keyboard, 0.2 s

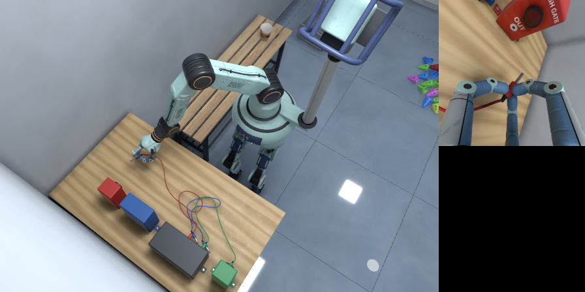R -363 1442 693, -66 68 -31, -72 -47 51, 9, tips 0 -15 132, 9 4 131, -12 8 132. Base. Camera 1551, 1 89 46, 100 -2 0

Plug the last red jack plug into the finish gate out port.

> f24 s21 k1 q10 l4 x9 index 1 1 1
